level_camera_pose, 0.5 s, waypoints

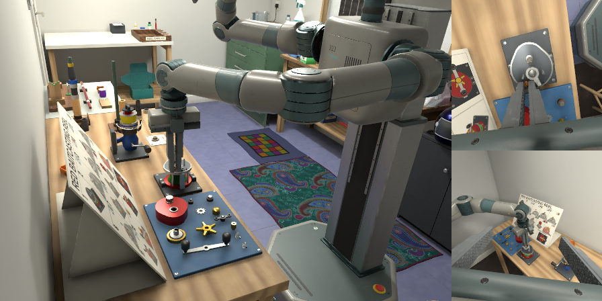R -32 78 1239, -28 42 -86, -90 20 39, 128. L -117 501 890, 0 100 0, 94 0 33, 8. Base. Camera 575, 2 45 89, 100 -5 0
R492520560472542414410520539128 L471625473500600500594500533008 B500500500

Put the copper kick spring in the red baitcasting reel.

L471623472500600501593500537012
